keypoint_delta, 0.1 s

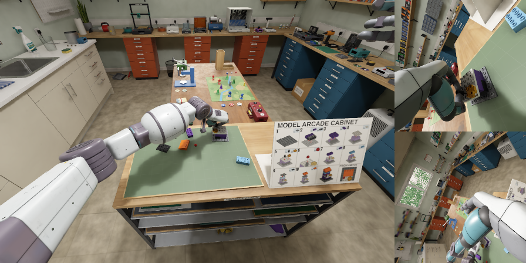R 382 53 408, -74 12 66, 65 38 66, 119, tips 21 -14 152, 30 130 154, 6 130 155. L 113 601 694, -4 88 47, -97 8 -22, 2, tips 23 -40 132, 27 -71 135, 9 -56 79. Camera 670, 0 69 73, 100 0 0

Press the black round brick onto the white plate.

R500499500 L500503501503499500494500498t502494498i501507497m500500500
